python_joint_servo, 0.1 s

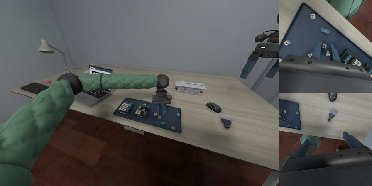R joints 18 113 4 120 121 -98 29, 490 -531 1090, 0 0 -100, 0 -100 0, 110. L joints 92 13 -91 104 108 -88 -90, 586 -175 801, -29 0 -96, 0 100 0, 26. Torso joints 453. Camera 149 -12 1235, 85 -5 -53, -6 -100 0
right.servo_j([0.322, 1.973, 0.067, 2.099, 2.106, -1.705, 0.511])
right.gripper.move(0.110)
left.servo_j([1.601, 0.231, -1.597, 1.809, 1.880, -1.536, -1.569])
left.gripper.move(0.026)
torso.move(0.453)

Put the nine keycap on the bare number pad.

right.servo_j([0.330, 1.962, 0.050, 2.110, 2.093, -1.698, 0.517])
left.servo_j([1.582, 0.228, -1.593, 1.805, 1.864, -1.542, -1.569])
torso.move(0.464)
